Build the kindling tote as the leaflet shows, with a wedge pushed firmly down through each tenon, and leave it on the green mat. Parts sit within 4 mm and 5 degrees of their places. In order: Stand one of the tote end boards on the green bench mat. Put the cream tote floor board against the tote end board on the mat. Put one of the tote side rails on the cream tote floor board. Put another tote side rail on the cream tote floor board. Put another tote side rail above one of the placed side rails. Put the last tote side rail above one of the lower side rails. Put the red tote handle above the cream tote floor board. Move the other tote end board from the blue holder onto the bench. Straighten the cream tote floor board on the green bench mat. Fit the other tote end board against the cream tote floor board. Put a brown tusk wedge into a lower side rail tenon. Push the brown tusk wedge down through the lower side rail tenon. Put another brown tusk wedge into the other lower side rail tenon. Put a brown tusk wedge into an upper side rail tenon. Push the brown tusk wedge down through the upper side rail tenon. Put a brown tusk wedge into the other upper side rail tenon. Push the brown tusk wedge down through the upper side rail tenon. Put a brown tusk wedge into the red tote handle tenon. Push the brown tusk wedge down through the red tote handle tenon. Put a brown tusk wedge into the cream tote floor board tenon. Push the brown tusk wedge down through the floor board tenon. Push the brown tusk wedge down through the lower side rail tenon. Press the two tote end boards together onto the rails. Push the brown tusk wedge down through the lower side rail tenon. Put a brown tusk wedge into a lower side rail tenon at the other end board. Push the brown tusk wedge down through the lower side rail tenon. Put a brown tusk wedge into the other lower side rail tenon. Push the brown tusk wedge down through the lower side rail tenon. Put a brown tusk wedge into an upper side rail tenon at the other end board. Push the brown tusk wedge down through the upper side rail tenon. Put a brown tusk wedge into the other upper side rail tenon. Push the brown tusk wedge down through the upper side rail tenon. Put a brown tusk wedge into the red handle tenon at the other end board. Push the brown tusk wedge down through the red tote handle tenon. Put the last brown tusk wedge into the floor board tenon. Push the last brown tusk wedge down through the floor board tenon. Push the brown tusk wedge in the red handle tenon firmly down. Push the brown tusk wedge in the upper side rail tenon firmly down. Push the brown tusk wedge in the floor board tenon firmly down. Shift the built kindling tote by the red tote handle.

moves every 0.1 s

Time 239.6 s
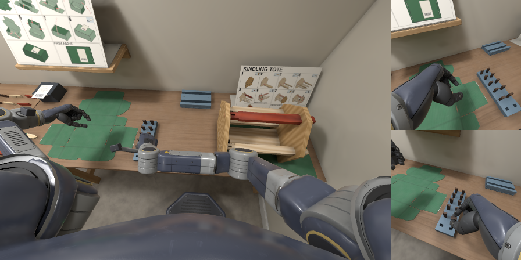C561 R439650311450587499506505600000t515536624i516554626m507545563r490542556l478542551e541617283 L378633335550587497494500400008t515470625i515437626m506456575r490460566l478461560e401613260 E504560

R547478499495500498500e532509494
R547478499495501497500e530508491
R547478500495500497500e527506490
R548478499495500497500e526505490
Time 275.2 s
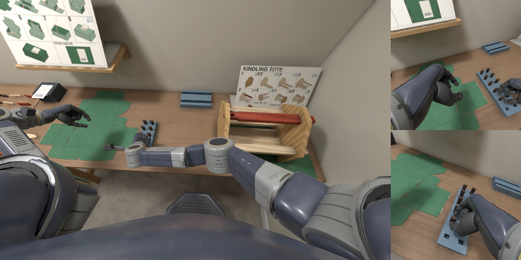C561 R425670322463593502506500600006t515532624i515562625m506544574r490540566l479539559e519605286 L378633335550587497494500400008t515470625i515437626m506456575r490460566l478461560e401613260 E504560

Rt500504500
Rt500504500i500497500
Rt500504500i500497500
Ri500497500
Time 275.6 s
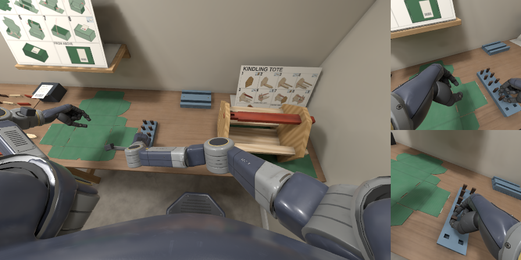C561 R425670322463593503506500600000t515536624i516559625m506544574r490540566l479539559e519605286 L378633335550587497494500400008t515470625i515437626m506456575r490460566l478461560e401613260 E504560

Rt500504500i500496500
Rt500502500
Rt500503499i500497499
Rt501507497i501494497m500500497r500500498l500501498
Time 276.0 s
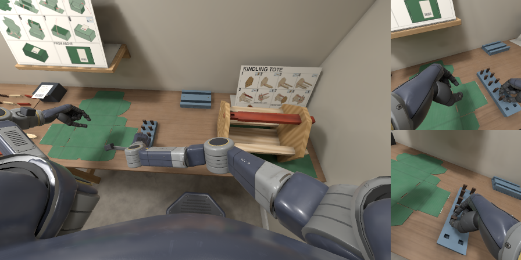C561 R425670322463593503506500600000t515538624i516558625m506544574r490540566l479539559e519605286 L378633335550587497494500400008t515470625i515437626m506456575r490460566l478461560e401613260 E504560

Rt501511496i502490496r500500497l501500497
R501498499m500500497l501500497
R501495499m500500497r500500497l501501497
R501489499m500500497r500500497l500500498
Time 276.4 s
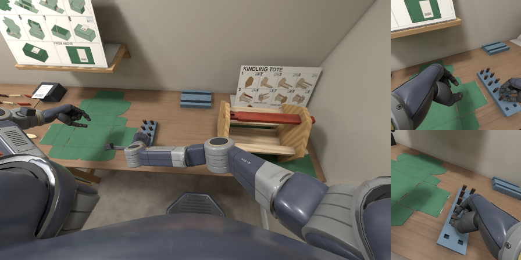C561 R425669322463593503506500600000t515539624i516557625m506544570r491540562l479540555e519605286 L378633335550587497494500400008t515470625i515437626m506456575r490460566l478461560e401613260 E504560

R501484499m500500497l500500498
R501477499m500500497r500500497l500500498e503494508
R501474499e503493509
R501478499m500500497r499500497l500501498e501494506
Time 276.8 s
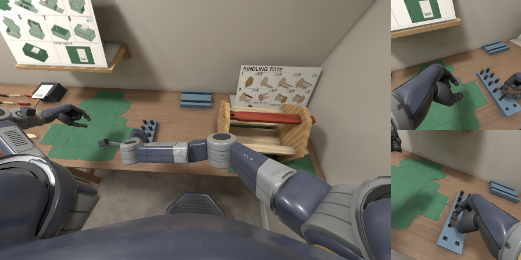C561 R425659322463593503506500600000t515539624i516557625m507544567r491540559l479540553e521603289 L378633335550587497494500400008t515470625i515437626m506456575r490460566l478461560e401613260 E504560

R501485499
R501492499m500500497r500501498
hold
Rt502510497m500501498l500501499
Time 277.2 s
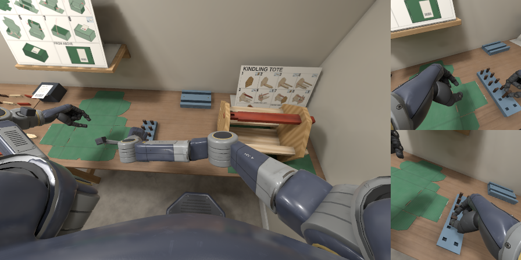C561 R425657322463593503506500600000t515539624i516557625m507544564r490541557l479540552e521602290 L378633335550587497494500400008t515470625i515437626m506456575r490460566l478461560e401613260 E504560

Rr499501499
R502499499
R507495498
R515489497499500501500r500501499l500501500
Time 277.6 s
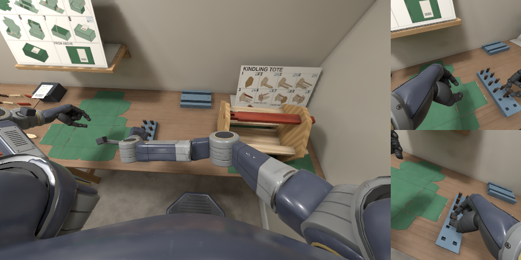C561 R426656322463593502506500600000t515539624i516557625m507545563r490542556l478541551e523603290 L378633335550587497494500400008t515470625i515437626m506456575r490460566l478461560e401613260 E504560

R527481498
R537474499
R543471502e538506509
R546471504501500500500e539504508
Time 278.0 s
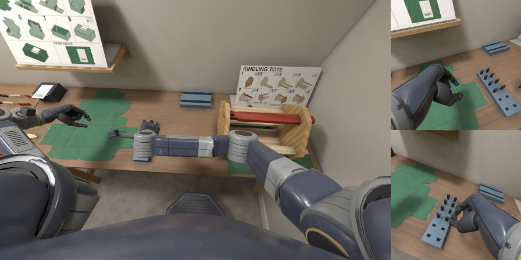C561 R440645322462592502506500600000t515539624i516557625m507545563r490543556l478542551e537606294 L378633335550587497494500400008t515470625i515437626m506456575r490460566l478461560e401613260 E504560

R546471506502501500500e538504504
R545471507502501500500e537503501
R545472508503500500500e537502500
R546472508503500500500e537501498
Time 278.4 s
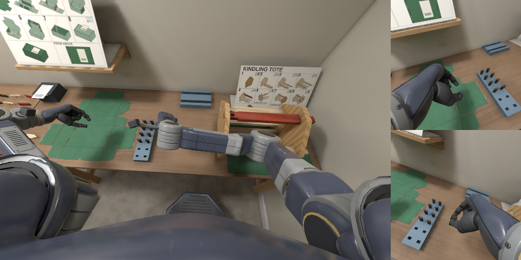C561 R463631326461592507507496600000t515539624i516557625m507545563r490543556l478542551e555608294 L377633335550587497494500400008t515470625i515437626m506456575r490460566l478461560e400613260 E504560

R547472508502500500500e536500496
R547472509502500500500e535499495
R546473509503501500500e534497494
R546473508503501500500e533496492
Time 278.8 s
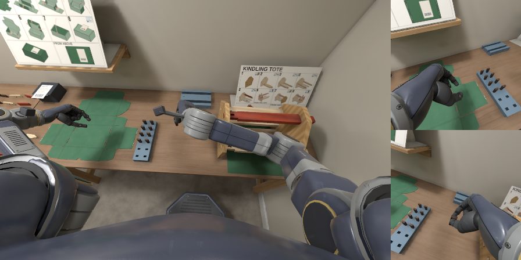C561 R483619330460591511508492599000t515539624i516557625m507545563r490543556l478542551e571608291 L377633335550587497494500400008t515470625i515437626m506456575r490460566l478461560e400613260 E504560

R546472508503500500500e533495490
R546472509503500500500e532495489
R547473509503500500500e532494487
R547475509503500500500e531494485
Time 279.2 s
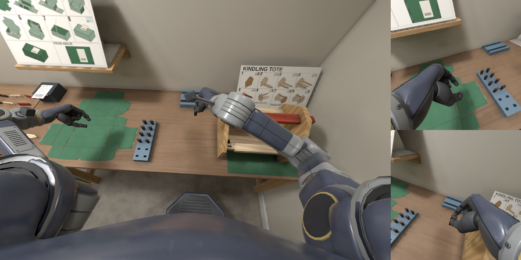C561 R501608334460591514508488599000t515539624i516557625m507545563r490543556l478542551e586606286 L377633335550587497494500400008t515470625i515437626m506456575r490460566l478461560e400613260 E504560

R547475509503501500500e530494482
R548477509503501500500e528494479
R549481509503500500500e527496475
R551485509502500500500e525498473
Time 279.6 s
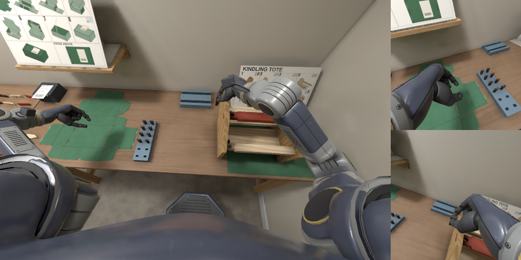C561 R525598340460590519509483598000t515539624i516557625m507545563r490543556l478542551e598604276 L377634335550587497494500400008t515470625i515437626m506456575r490460566l478461560e400613260 E504560

R552491510502500500500e521501469
R553497510502500500500e516504466
R553502510e511505467
R553505510502501500500e508505469
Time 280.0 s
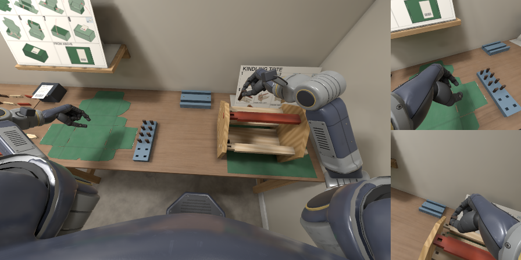C561 R548597345460589521509480598000t515539624i516557625m507545563r490543556l478542551e605605262 L377633335550587497494500400008t515470625i515437626m506456575r490460566l478461560e400613260 E504560

R552508510e506505473
R552510510501500499500e504503477
R552511510502500499500e502502481
R552512510e502501485
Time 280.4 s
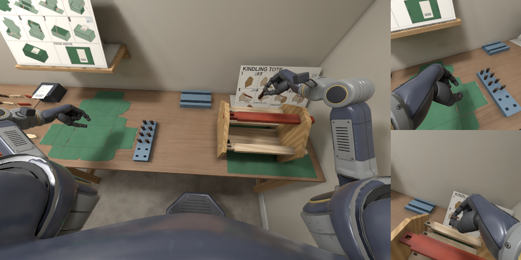C561 R571602350461589524509478597000t515539624i516557625m507545563r490543556l478542551e607607251 L377633335550587497494500400008t515470625i515437626m506456575r490460566l478461560e400613260 E504560

R551513509501500499500e503499490
R551512509502500499500e503498494
R551513510e503497497
R550515510502500499500e504495501
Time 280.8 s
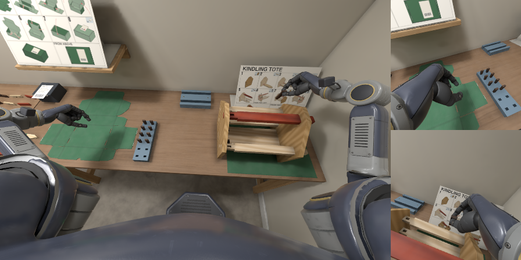C561 R591607354461589525509476597000t515539624i516557625m507545563r490543556l478542551e609606248 L377633335550587497494500400008t515470625i515437626m506456575r490460566l478461560e400613260 E504560

R550516509
R550517508502501499500
R545518506
R539520504502501500500
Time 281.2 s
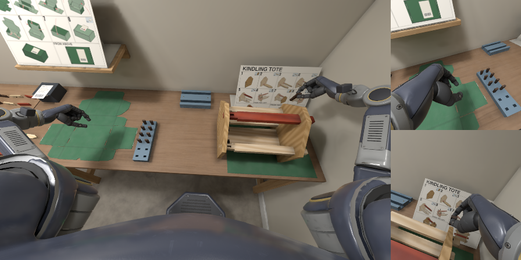C561 R613615358462588528509474596000t515539624i516557625m507545563r490543556l478542551e610604250 L377633335550587497494500400008t515470625i515437626m506456575r490460566l478461560e400613260 E504560

R529522500503501500500
R517523496502502500500e496506497
R507523493502503501500e493509493
R500522492502503502500
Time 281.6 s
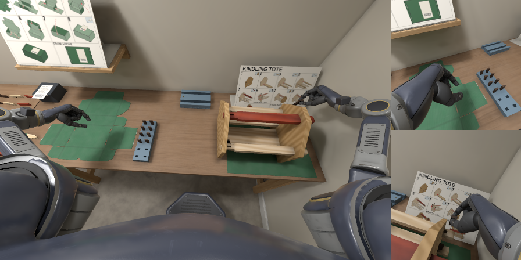C561 R621626357461586532512470595000t515539624i516557625m507545563r490543556l478542551e608607249 L377633335550587497494500400008t515470625i515437626m506456575r490460566l478461560e400613260 E504560

R498517493
R498510495
R499505497
R499501499
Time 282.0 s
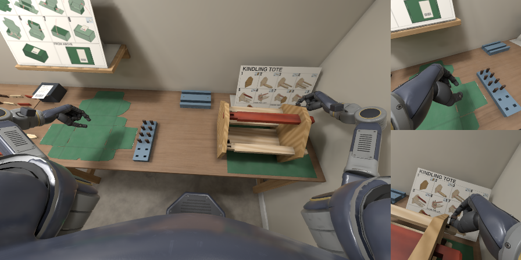C561 R621631356461586533513470594000t515539624i516557625m507545563r490543556l478542551e605610247 L377634335550587497494500400008t515470625i515437626m506456575r490460566l478461560e400613260 E504560

hold
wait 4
R499500499
hold
hold
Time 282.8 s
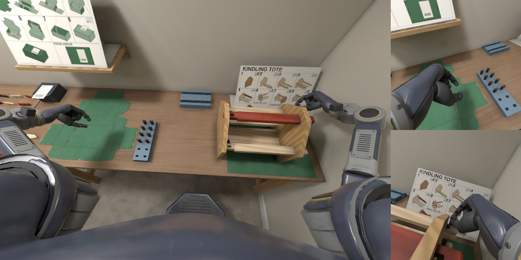C561 R621631356461586533513470594000t515539624i516557625m507545563r490543556l478542551e605610247 L377633335550587497494500400008t515470625i515437626m506456575r490460566l478461560e400613260 E504560

hold
R497504499
R494508499500500499500
R496508498
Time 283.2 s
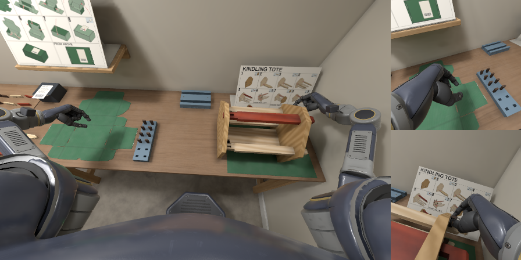C561 R619633356462587533513470595000t515539624i516557625m507545563r490543556l478542551e603611247 L377633335550587497494500400008t515470625i515437626m506456575r490460566l478461560e400613260 E504560

R499505498
R500503497
R500501495
R500500494
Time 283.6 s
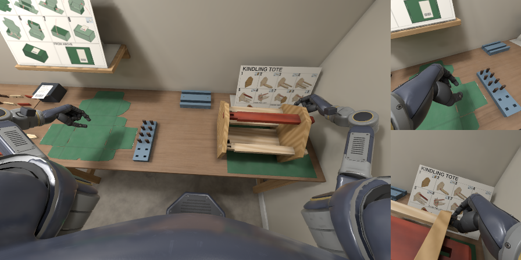C561 R619634355462587533513470595000t515539624i516557625m507545563r490543556l478542551e602612246 L377633335550587497494500400008t515470625i515437626m506456575r490460566l478461560e400613260 E504560

R500500495
R500500497500500499500
R500501499499500499500
R500501504493500500500
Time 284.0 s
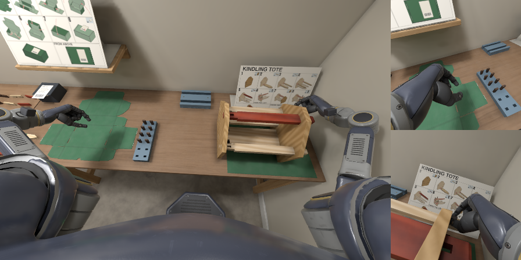C561 R619635354463587531513472595000t515539624i517557625m507545563r490543556l478542551e602612245 L377634335550587497494500400008t515470625i515437626m506456575r490460566l478461560e400613260 E504560

R500501509487500500500
R501502511485500500500
R501505510485501499500
R501506507489501500500
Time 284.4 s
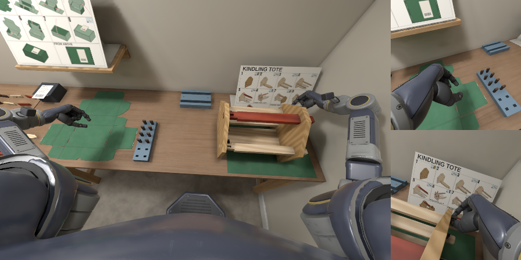C561 R619636358463592511514493599000t516539624i517557625m507545563r490543556l478542551e609604254 L377634335550587497494500400008t515470625i515437626m506456575r490460566l478461560e400613260 E504560

R501505504494500502500
R501505501
R500505499500500501500
R500504498
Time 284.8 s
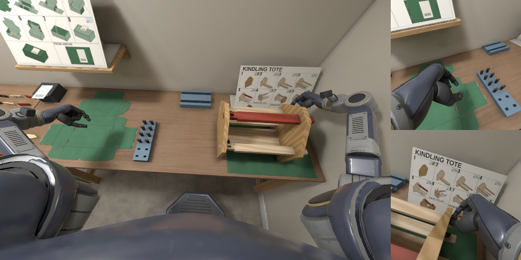C561 R619639359461592508513497599000t516539624i516557625m507545563r490543556l478542551e609602257 L377633335550587497494500400008t515470625i515437626m506456575r490460566l478461560e400613260 E504560

R500501499e502498500
hold
hold
Rt502508497i501494498
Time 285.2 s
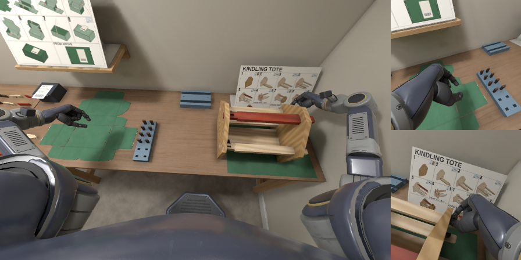C561 R619639359461592508513497599000t516539624i516557625m507545563r490543556l478542551e610602257 L377633335550587497494500400008t515470625i515437626m506456575r490460566l478461560e400613260 E504560

Rt500503499i500498499
Rt500499500i500501500
Rt500497500i500502500
Rt500496500i500503500
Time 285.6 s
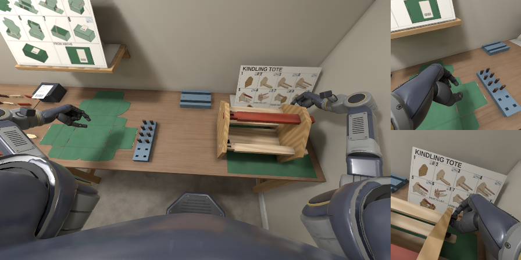C561 R619639359461592508513497599001t516537624i516559625m507545563r490543556l478542551e610602257 L377633335550587497494500400008t515470625i515437626m506456575r490460566l478461560e400613260 E504560

hold
Rt500496500m500500502r500499502l500499501
Ri499501500m500498506r500497503l501498505
Rm500499504r500498506l500499503
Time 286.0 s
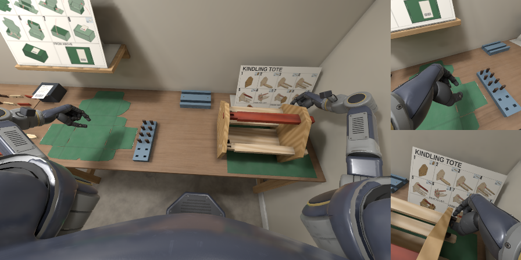C561 R619639359461592508513497599005t516533624i516562625m507544567r490540558l478540554e610602257 L377633335550587497494500400008t515470625i515437626m506456575r490460566l478461560e400613260 E504560

Rt499499500m500499507r500499504l501498505
R500499499r500500503l501499504
R500496498501499500500m499500505r500500502
R500492497502498500500t500499500r500500502
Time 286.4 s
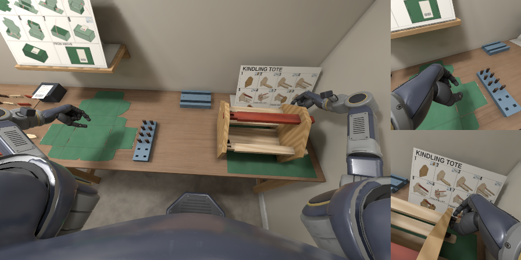C561 R619639359461592508513496599005t515532624i515562625m507543572r490540563l479539558e610602257 L377633335550587497494500400008t515470625i515437626m506456575r490460566l478461560e400613260 E504560

R500486496503497500500m500500502r500500502l500500502
R500483494504497499500r500500502
R500489491503497499500m500500501r500500502
R499497490
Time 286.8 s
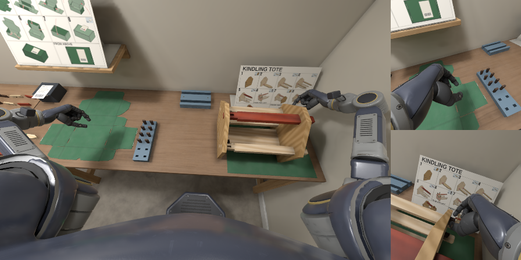C561 R619633356461592511508491599006t515531624i516562625m506543574r490540565l478539560e610602254 L377633335550587497494500400008t515470625i515437626m506456575r490460566l478461560e400613260 E504560

R499504493
R500510496
R500511498
R500509499
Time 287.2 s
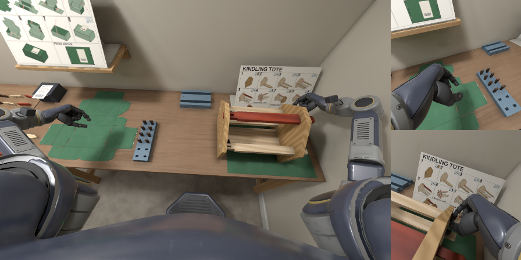C561 R619637355461592511508492599006t515531624i516562625m506543574r490540566l478539560e609604253 L377633335550587497494500400008t515470625i515437626m506456575r490460566l478461560e400613260 E504560

R501507499
R500505499i500501500
hold
hold
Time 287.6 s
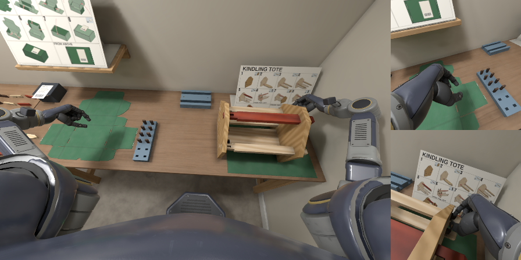C561 R619639355461592511508491599006t515531624i516562625m506543574r490540566l478539560e609605253 L377633335550587497494500400008t515470625i515437626m506456575r490460566l478461560e400613260 E504560

R500501499i499501501
hold
hold
Ri500499500
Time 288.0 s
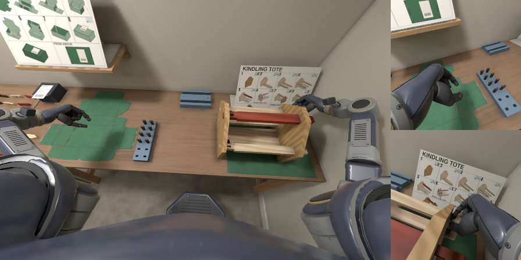C561 R619639355461592511508492599007t515531624i515563626m506543574r490540566l478539560e608605253 L377633335550587497494500400008t515470625i515437626m506456575r490460566l478461560e400613260 E504560

hold
hold
hold
R500497499t500499501i500501500
R500493500
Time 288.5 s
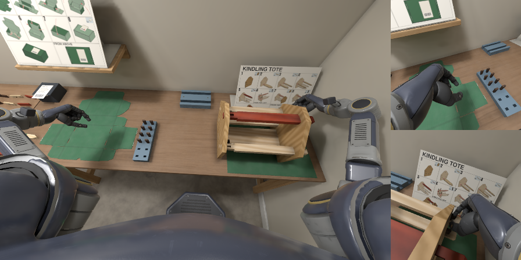C561 R619639355461592511508492599007t515531624i515562626m506543574r490540566l478539560e609604253 L377633335550587497494500400008t515470625i515437626m506456575r490460566l478461560e400613260 E504560

R502486502500499500500t500499500
R503479504498498500500e511484509
R501472507497497500500e514478514
R496467508496496500500
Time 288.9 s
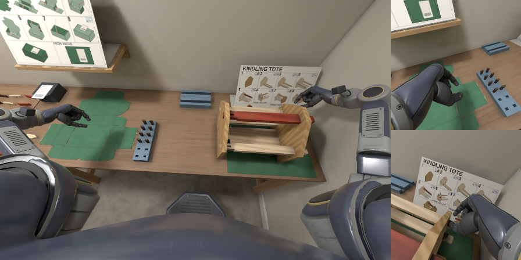C561 R620630357461592507505494600008t515530624i515563626m506543574r490540566l478539560e612598257 L377633335550587497494500400008t515470625i515437626m506456575r490460566l478461560e400613260 E504560

R483466506496497500500
R469469502496498500500
R458475497
R453480493e499503494
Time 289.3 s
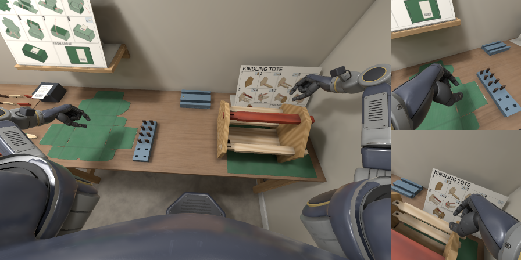C561 R605616358461592501502500600008t515530624i515563626m506544574r490540566l478539560e614594259 L377633335550587497494500400008t515470625i515437626m506456575r490460566l478461560e400613260 E504560

R451486490500501500500e498506492
R451488489e497508495
R450490488500501500500e496508498
R450491489e495506501
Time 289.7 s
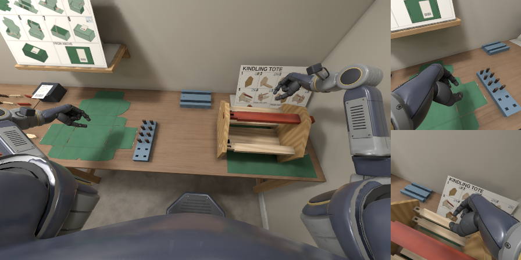C561 R585611354462592502504499600008t515530624i515563626m506544574r490540566l478539560e613597257 L377633335550587497494500400008t515470625i515437626m506456575r490460566l478461560e400613260 E504560

R449492489e495505504
R449493489501500501500e495504508
R450493489501501500500e495503511
R450493489e494501516
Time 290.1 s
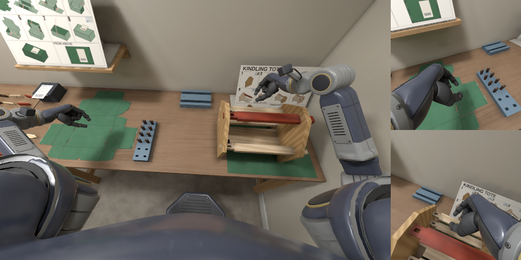C561 R560607350462593504505498600008t515530624i515563626m506544574r490540566l478539560e611599260 L377633335550587497494500400008t515470625i515437626m506456575r490460566l478461560e400613260 E504560

R449495489e492499520
R449497489499500500500e490499524
R449498490e488498527
R450500490500501500500e485498529
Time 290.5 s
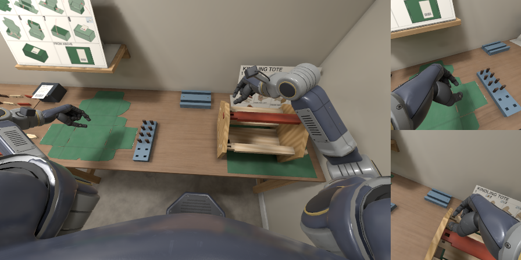C561 R537607345463593503505499600008t515530624i515563626m506544574r490540566l478539560e607599270 L377633335550587497494500400008t515470625i515437626m506456575r490460566l478461560e400613260 E504560

R450505490e482500528
R451509490500500499500
R452513491
R453518491
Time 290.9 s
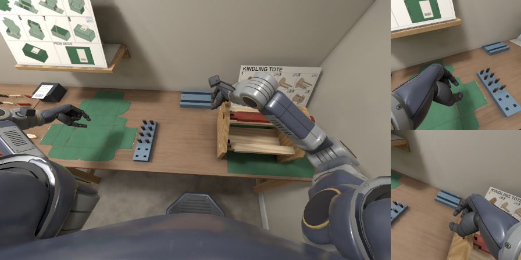C561 R515612342464593503506499600008t515530624i515563626m506544574r490540566l478539560e597600282 L377633335550587497494500400008t515470625i515437626m506456575r490460566l478461560e400613260 E504560

R454522491e472508518
R456524491e473508515
R457526492501500501500e472510511
R458527492e471510509
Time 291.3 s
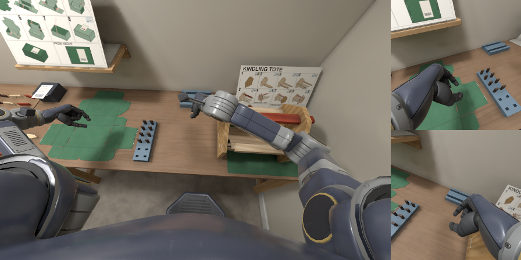C561 R494623339463593503506499600008t515530624i515563626m506544574r490540566l478539560e585603289 L377633335550587497494500400008t515470625i515437626m506456575r490460566l478461560e400613260 E504560

R459527492500500501500e470510507
R459528492500500502500e469509506
R459529492e469508505
R459529492501500502500e468507504
